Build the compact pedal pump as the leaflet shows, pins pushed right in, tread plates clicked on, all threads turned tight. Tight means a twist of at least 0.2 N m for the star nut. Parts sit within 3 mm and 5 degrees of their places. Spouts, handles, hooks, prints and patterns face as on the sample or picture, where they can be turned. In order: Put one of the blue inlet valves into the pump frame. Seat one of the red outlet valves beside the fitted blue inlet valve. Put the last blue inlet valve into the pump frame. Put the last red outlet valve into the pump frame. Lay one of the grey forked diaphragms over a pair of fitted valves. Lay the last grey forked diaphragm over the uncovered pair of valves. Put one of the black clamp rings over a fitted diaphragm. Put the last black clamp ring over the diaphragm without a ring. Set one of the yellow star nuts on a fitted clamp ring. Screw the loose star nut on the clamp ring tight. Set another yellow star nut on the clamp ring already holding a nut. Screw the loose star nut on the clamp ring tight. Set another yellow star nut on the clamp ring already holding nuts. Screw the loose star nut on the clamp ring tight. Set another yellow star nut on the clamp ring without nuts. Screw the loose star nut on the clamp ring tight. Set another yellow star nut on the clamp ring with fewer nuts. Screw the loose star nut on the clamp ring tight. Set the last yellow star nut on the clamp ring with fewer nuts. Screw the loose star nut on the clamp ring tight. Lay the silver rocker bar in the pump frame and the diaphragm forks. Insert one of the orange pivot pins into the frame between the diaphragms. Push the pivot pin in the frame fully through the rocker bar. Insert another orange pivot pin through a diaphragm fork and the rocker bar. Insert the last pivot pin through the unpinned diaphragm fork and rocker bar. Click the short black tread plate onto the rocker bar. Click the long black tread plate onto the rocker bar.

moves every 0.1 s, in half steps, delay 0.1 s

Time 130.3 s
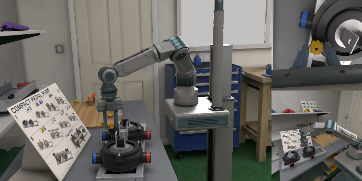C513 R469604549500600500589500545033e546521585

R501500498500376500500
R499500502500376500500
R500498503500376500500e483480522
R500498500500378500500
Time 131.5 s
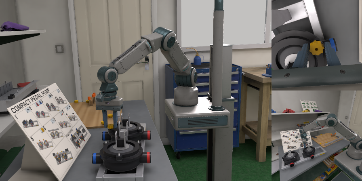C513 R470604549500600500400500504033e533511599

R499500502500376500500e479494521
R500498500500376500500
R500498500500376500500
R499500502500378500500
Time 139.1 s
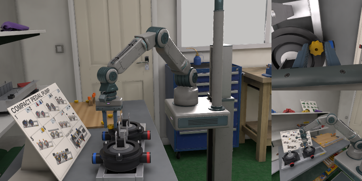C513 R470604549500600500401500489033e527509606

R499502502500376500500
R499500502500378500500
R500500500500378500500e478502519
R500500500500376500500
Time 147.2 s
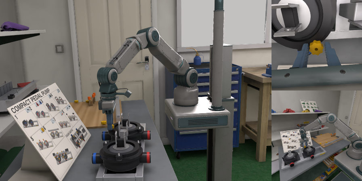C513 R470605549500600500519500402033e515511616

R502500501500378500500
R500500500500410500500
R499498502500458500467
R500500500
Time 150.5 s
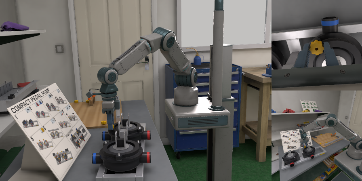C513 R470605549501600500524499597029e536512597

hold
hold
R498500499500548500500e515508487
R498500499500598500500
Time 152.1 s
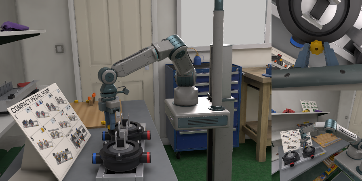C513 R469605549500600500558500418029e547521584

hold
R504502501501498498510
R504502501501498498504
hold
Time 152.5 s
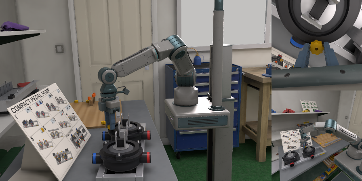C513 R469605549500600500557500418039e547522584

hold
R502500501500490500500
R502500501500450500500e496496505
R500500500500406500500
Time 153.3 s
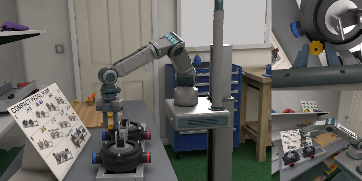C513 R470605549500600501600500492033e543517589

R499498502498376499500e481482521
R499498502500376500500
R502500501500376500500
R499500502500378500500
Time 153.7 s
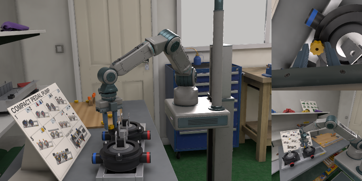C513 R470605549500600500570500572033e538514594

R499498502500378500500
R500498500500376500500
R500500500500376500500
R497500500500376500500
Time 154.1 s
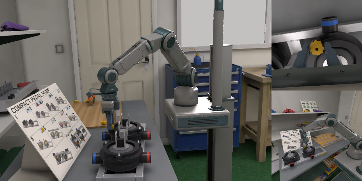C513 R470605549500600500489500599033e533511599

R500500500500376500500e480494520
R500498500500376500500
R502498501500378500500
R499498502500378500500
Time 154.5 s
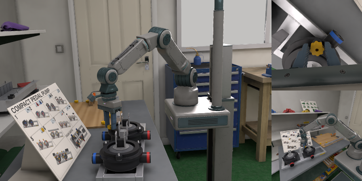C513 R470605549500600500417500555033e528510604

R499500502500376500500
R500500500500376500500
R500500500500376500500
R500500500500378500500
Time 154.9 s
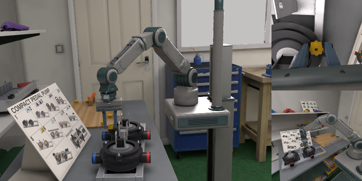C513 R470605549501600500404501471033e523509609

R499500502500378500500e481502518
R499500502499376502500
R500500500499376502500
R500500500502376501500
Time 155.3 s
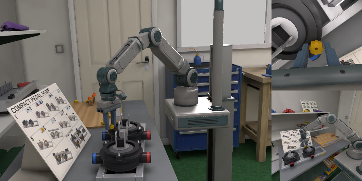C513 R470605549500600500461500408033e518510613

R499500502502376501500
R500498500500378500500
R500500503500378500500
R500500500500384500500
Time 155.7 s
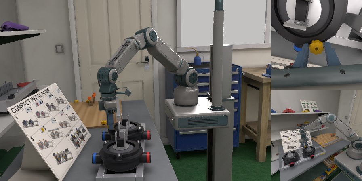C513 R470605549500600500546500411033e513512618

R500500500500424500500
R500498500500470500467
hold
hold
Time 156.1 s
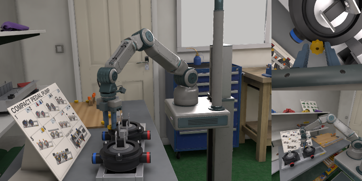C513 R470605549500600500580500440029e510513620

hold
R499500502500510500500
R499500502500550500500
R499500502500592500500
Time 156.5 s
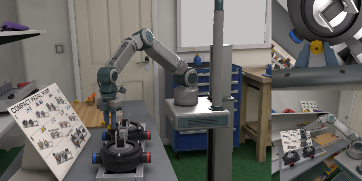C513 R470605549500600500571500430028e511512619

R499500502500618500500
R500500500500622500500
R500500500500624500500
R500500500498624499500
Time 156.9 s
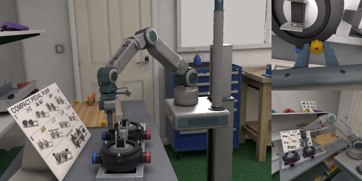C513 R470605549500600501495501400028e516511615

R500500500498624499500
R501500498500624500500
R501500498499626502500
R501500498499620502500
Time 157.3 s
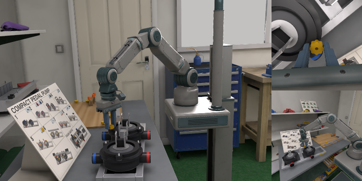C513 R470605550500600501421501438030e521510611

R500500497500580500500
R498500499500534500500
hold
hold
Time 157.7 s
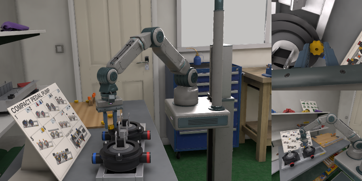C513 R470605549500600501405501468028e523510609

R498500499499502502510
hold
hold
hold
hold
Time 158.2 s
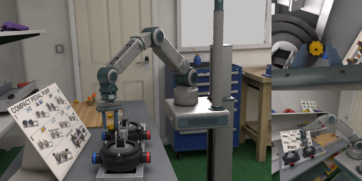C513 R470605549500600500405500469038e523509609

hold
R502484501
R499468504
R495460514
R488464529
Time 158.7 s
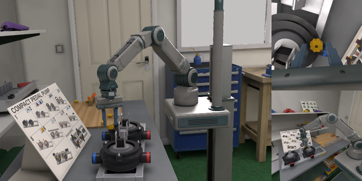C513 R469600550500600500405500469038e524507611

R478472556502498501500
R468480581503496502500e505472536
R462488599505496504500
R459492607508496503500
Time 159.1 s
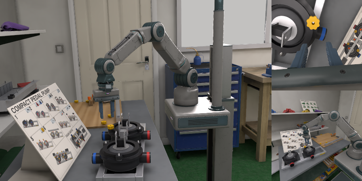C513 R463595565498600502405499467038e524502618

R458498611508496503500
R456500610505496504500
R456502610505496504500
R456502610508496503500
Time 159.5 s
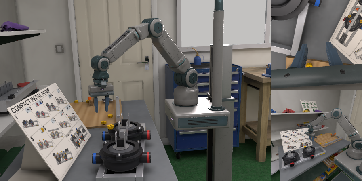C513 R455595588496600506406498465038e523497628

R458504611508494503500
R458506611508494503500
R457506613506494505500
R456506610508496506500
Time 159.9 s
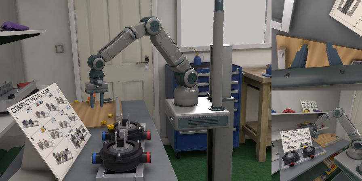C513 R446596610493599510408498461038e521496636

R456506610509496504500
R457508608508494503500e485502526
R455508612508494503500
R458508611509494504500
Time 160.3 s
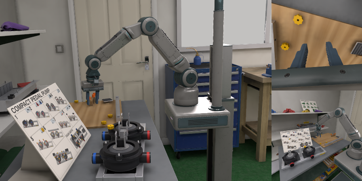C513 R437598633490598515410497457038e517496642

R456510610508496506500
R457510608506496505500
R458510611508494503500
R458510611509494504500
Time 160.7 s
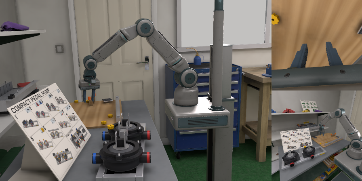C513 R428600656486597520411497454038e512498650

R456512610509494504500
R457510608509496504500
R458510611508496503500
R458512611508494503500
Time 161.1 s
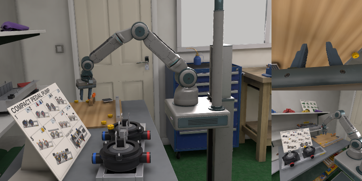C513 R420602678483595525413498450038e506503658

R458514611508494503500
R457512608508496503500
R459512610506496505500
R459512610506496505500
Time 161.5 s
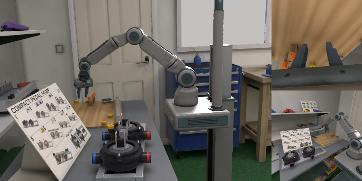C513 R411605701480594529415498447038e500510669

R459514610508496503500e470548545
R459514607508496503500
R459516607508496503500
R459514610508496503500
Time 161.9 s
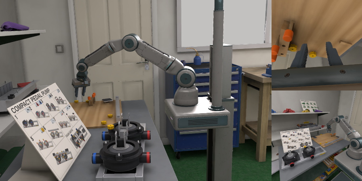C513 R402608723477592533417499445038e494521679

R461516601506496502500
R467516586505496504500
R476514565
R484510543503500502500
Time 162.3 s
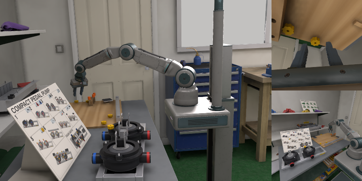C513 R396611741475590535418500442038e489535690

R491506521
hold
hold
hold
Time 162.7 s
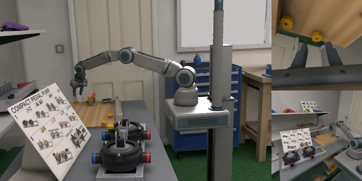C513 R394612744475590536418500443038e489538691

hold
hold
R498512503
R493526510500498500500
R488542516
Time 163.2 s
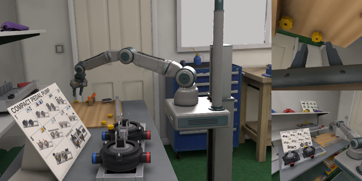C513 R394614745475590536418500442038e488541692

R486550522
R487548520
R489538517
R493524510
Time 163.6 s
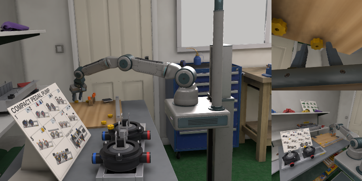C513 R391623749475590536419500442038e486553695

R496516505
hold
R499502502
hold
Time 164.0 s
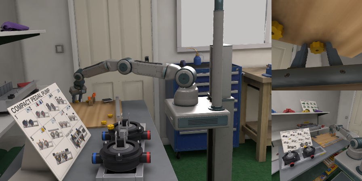C513 R390626749475590536419500442038e485556695

R500500500500500500462
hold
hold
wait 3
R500482500
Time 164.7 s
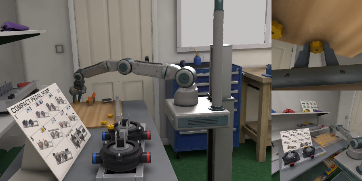C513 R390626749475590536419500442028e485556695

R501464498
R508446486498496499500
R516444469500492497500
R528442443500488497500
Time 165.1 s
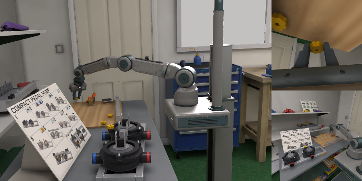C513 R392617747474590535420501440028e487546694

R543450420498484496500
R554458406496482495500
R556466400496480495500
R556474400496478495500
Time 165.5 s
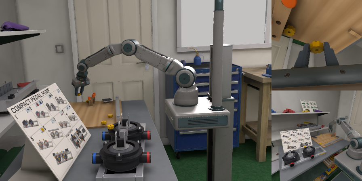C513 R402607729472591530428501430028e496521686

R558478398496478495500
R558482398496478495500e547430455
R556484397496478495500
R556484397498476496500
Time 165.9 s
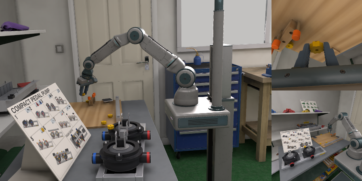C513 R413603708471592524440502420028e506506677

R559484396498476496500
R559486396498476496500
R556488397497474498500
R556490397497474498500
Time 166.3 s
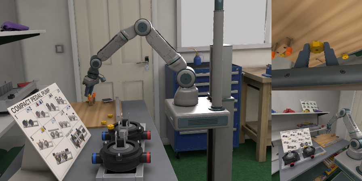C513 R425600687469593518455502411028e516495670

R556490397497474498500
R557490395498474499500
R557492395498474499500
R559492396498474499500
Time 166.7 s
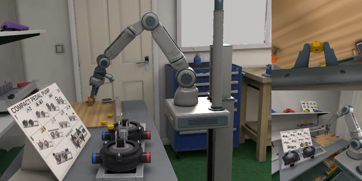C513 R437598665467594510473501404028e525488665

R557492395497474500500
R557494395499474502500
R557494395499474502500
R557494395499474502500
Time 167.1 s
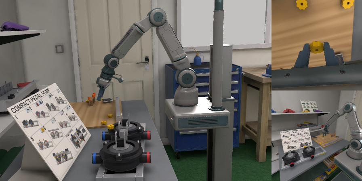C513 R449597644464593503491500400028e534484659

R556494397499476502500
R559496396498476503500
R559498396498476503500e530490467
R559496396498476503500
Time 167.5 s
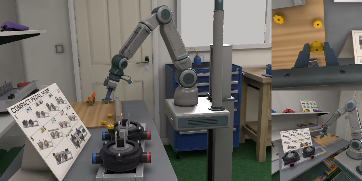C513 R461596623462593496508499400028e541482654

R559496394500476503500
R557498395500478503500
R557498395499480504500
R559500396499480504500
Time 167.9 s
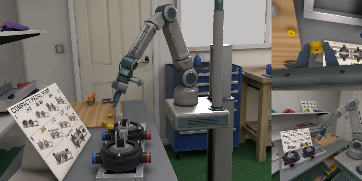C513 R473595601461592490524499403028e545481647

R558500398499480504500
R554502406499482504500
R547504415499486504500
R536506437500490503500
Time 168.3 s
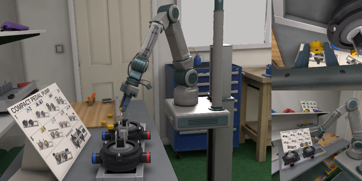C513 R484596582460590485536501407028e547482640

R524506458499494502500
R512504481
hold
R500500500500498500500
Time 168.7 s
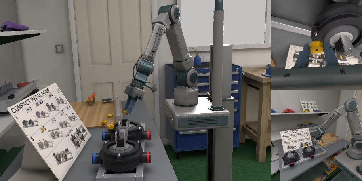C513 R487597576459590483538500408028e547482637

hold
hold
R499512502501500498500
R499522502502500497500
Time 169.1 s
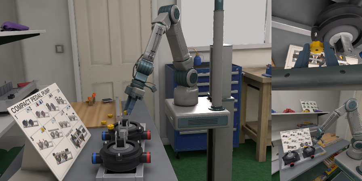C513 R487597576460590483539501408028e546483637

R499526502
R500520500
R502516501
R502512501
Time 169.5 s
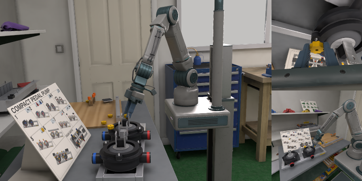C513 R487602576461591484539501408028e544484635

R500510500
R500508500
hold
hold
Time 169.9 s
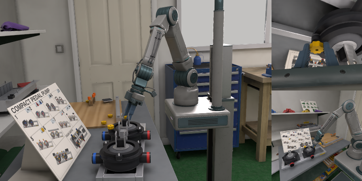C513 R487603576461591484539501408028e544485634

R500504500500502500510
R500504500500502500506
hold
hold
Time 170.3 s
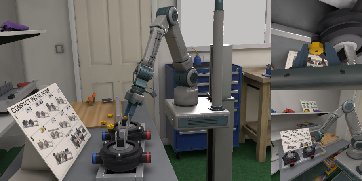C513 R487604576461591484538501408034e544485633

hold
hold
R499500502506500489500
R498500503511500476500
R498502503516500459500
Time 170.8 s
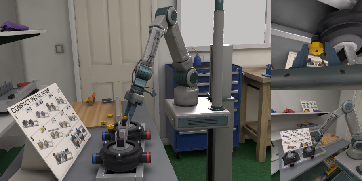C513 R487604577468594488538502408034e540486635

R502502501519500449500
R506498499516500452500
R503498500511500466500
R502498501506500482500
